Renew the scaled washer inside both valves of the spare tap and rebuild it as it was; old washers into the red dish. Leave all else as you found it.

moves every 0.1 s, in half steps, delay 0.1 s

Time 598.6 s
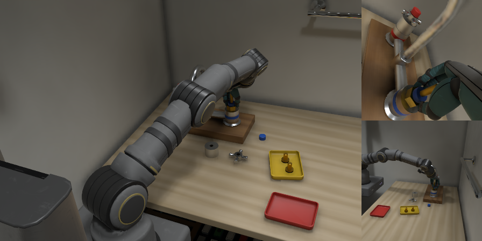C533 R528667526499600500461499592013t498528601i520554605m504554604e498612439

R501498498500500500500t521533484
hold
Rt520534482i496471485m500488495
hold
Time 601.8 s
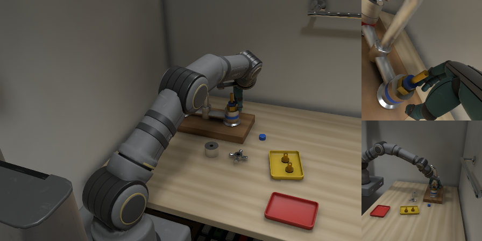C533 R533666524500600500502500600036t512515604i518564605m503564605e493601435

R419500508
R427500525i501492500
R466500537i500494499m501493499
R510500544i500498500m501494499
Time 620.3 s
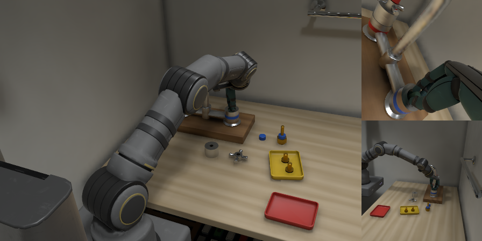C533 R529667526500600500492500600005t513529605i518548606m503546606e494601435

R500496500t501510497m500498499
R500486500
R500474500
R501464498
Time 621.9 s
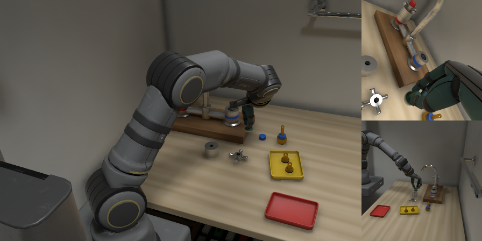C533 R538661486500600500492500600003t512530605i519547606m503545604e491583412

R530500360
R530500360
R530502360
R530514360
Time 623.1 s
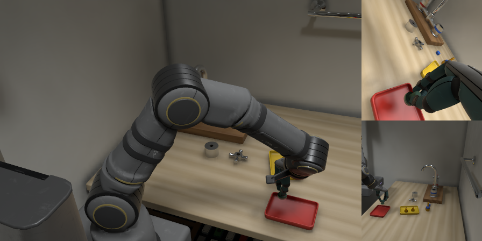C533 R549674432500600500492500600005t513530605i518548606m504546605e493581393

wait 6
R499498502
hold
hold
R499508502504500501500i499489496
R502518501505500504500
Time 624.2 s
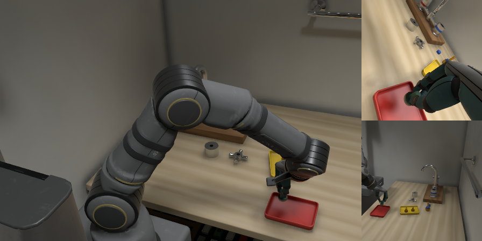C533 R549674431500600500492500600005t513530605i518548606m504546605e493581393

R502534501508500507500
R503546499510500508500
R500546500
R500538500505500504500
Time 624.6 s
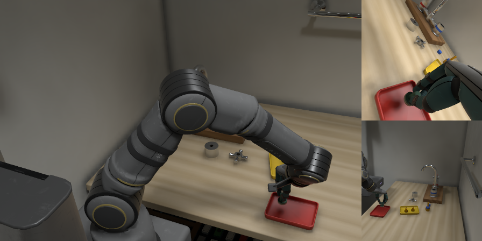C533 R550679431497600503492496600005t513530605i518548606m504546605e497583392

R499524502
hold
Rm500500501
R500500500
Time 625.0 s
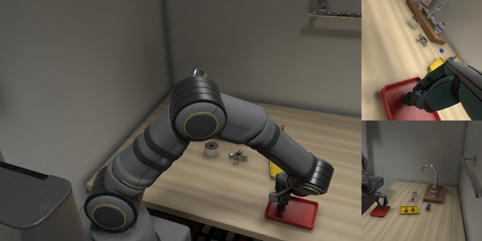C533 R549683431495600506492494599005t513530605i518548606m504546605e500586391

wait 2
R502500501500498500500t501505499i500495499
R502500501500496500500t501500500i500499500
Rt500499500i500501500m500501500
Rt500498500i500502500m500502500
Rt500498500m500503500
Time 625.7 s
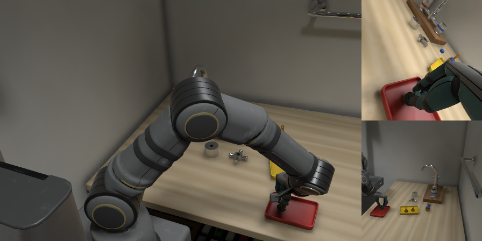C533 R550683431495600506490494599007t513528605i518549607m504546606e500586391

R499498502t500497500i500503500m500504500
R501486504500502500500t500493500i499509499m500509500
R502468513498504499500t500489500i500512499m500513500
R509446539t500492500i500510499
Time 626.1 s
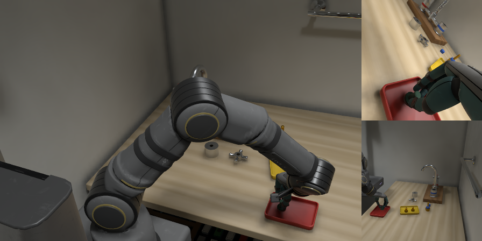C533 R550683431495600506490494599014t513525605i518552607m504551606e500586391

R520432571496502499500i500505499
R529442605497500497500
R535460629497500497500
R537480642497500497500m500500499
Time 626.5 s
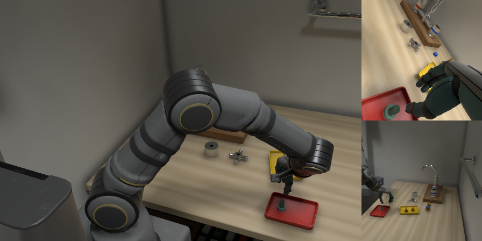C533 R552675440496600504492496600032t513517605i518562605m504562606e498584394

R539492649495500496500
R539506649496502494500
R538520645
R532534621498502495500
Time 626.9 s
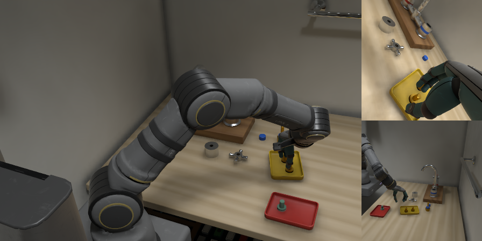C533 R558672462498600501491498600032t513517605i517562605m504562605e503590404

R524540593
R514532558499500497500
R507520528
hold
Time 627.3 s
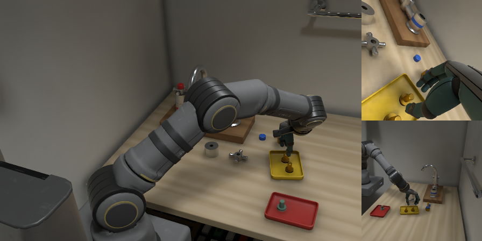C533 R562677478499600500492500600032t513517605i517562605m504562605e507599414

hold
hold
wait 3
R503498499
hold
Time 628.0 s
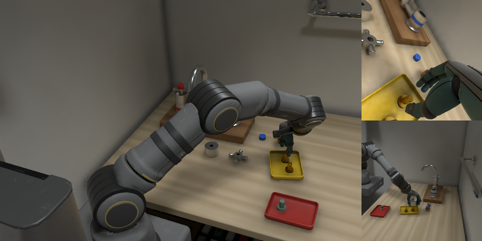C533 R563679479500600500492500600032t513517605i517562605m504562605e508600414

hold
hold
hold
R499512497t500504499i500498500m500498500
R498524495t500507499i500496500m500496500
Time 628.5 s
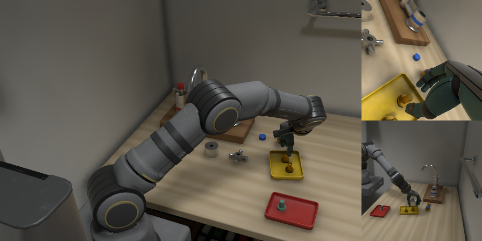C533 R563678479500600500492500600032t513517605i517562605m504562605e508600414

R498530495i500496500
R499528497t500504500i500496500m500496500
Rt500503500i500496500m500496500
Rt500503500i500496500m500496500
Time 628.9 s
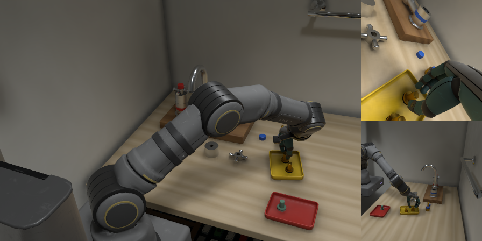C533 R563683478500600500492500600021t513523604i517557605m504557605e509601414

Rt500503500i500496500m500496500
Rt500503500i500495500m500496500
Rt500503500m500496500
Rt500503500i500495500m500496500
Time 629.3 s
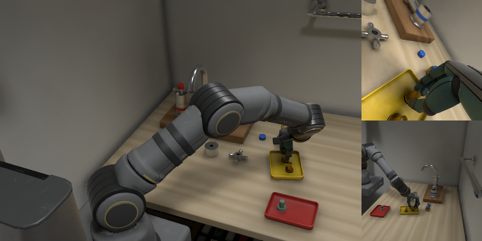C533 R563683478500600500492500600013t513526604i517552605m504552605e509602414

Rt500504500i500495500m500496500
Ri500495500m500496500
Rt500499500i500501500m500496500
Ri500501499m500495500
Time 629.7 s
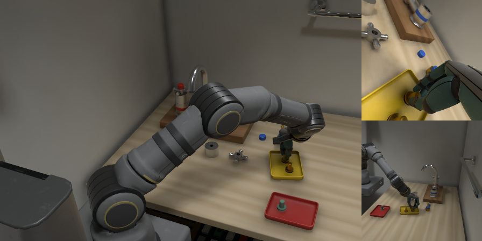C533 R563683478500600500492500600008t513528605i518549606m504548605e509602414

Rm500495500
Rt500505499i500495499m500500499
Rt500510498i500492499m500501499
Rt500507498i500494499
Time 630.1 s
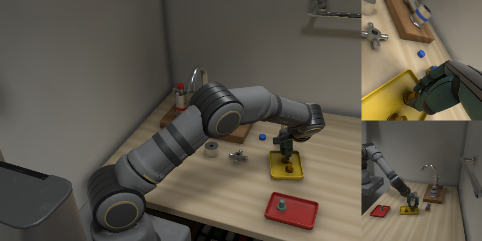C533 R563683478500600500492500600007t513528604i518549605m504545605e509602414

Rm500499499
Rt501506498i499494498m500498499
Rt502507498
Ri499494498
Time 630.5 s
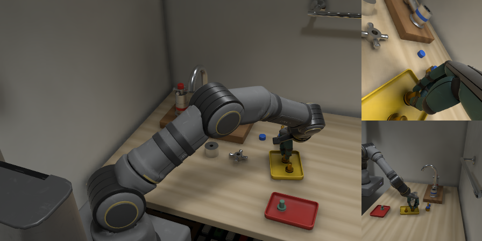C533 R563683478500600500492500600006t512529604i518548606m504546604e509602414

hold
R500498500
R500488500
R499474504
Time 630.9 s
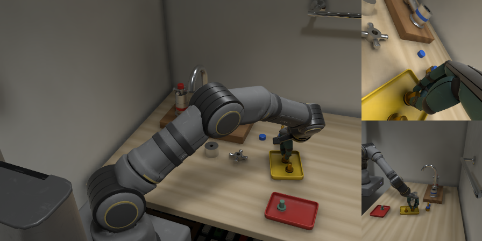C533 R563683478500600500492500600006t513529604i517548606m504545604e509602414

R488448517
R475426534
R459412556
R446410574
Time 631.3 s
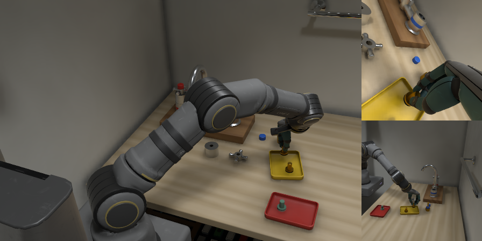C533 R561676481500600500492500600006t513529604i517548606m504545604e507599415

R438416586i500493497m500500501
R431424594
R426444601
R422464606
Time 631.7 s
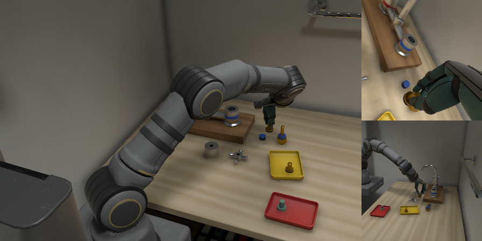C533 R551663494500600500492500600006t513529604i518548605m504546605e501594419

R421482610
R420492612
R421498610
R423500604
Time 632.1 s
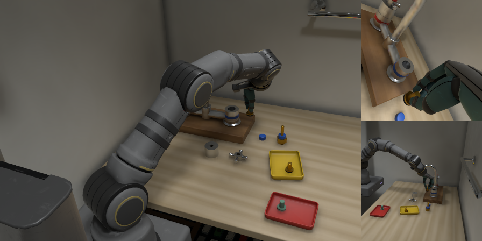C533 R539660511500600500492500600006t513529604i518548605m504546605e496594426

R438508586
R454512564
R472512537
R487508519
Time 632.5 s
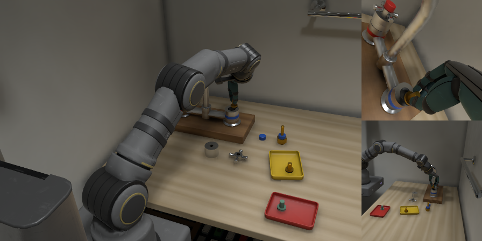C533 R530661524500600500492500600006t513529604i518548605m504546605e492598434

hold
hold
hold
hold
R501502498504500499500
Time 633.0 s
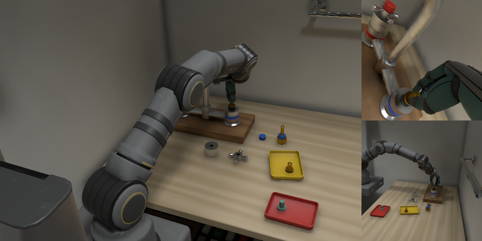C533 R529662526500600500492500600006t513529604i518548605m504546605e492600436

R501506498509500499500
R501508498
R501510498
R500514500502500501500
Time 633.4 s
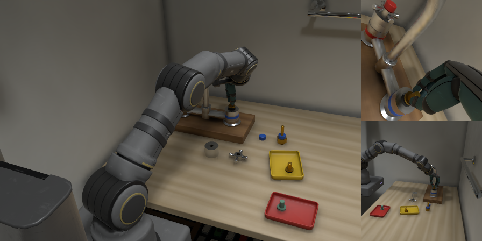C533 R529663526500600503492497600006t513529604i518548605m504546605e492599435

R500518500
R500522500
R500520500
R500516500
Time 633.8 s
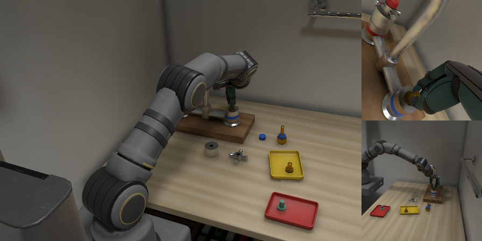C533 R529665526500600504492496600006t513529604i518548605m504546605e493599435

hold
hold
hold
hold
R501498498500502500500t501504499i499496499
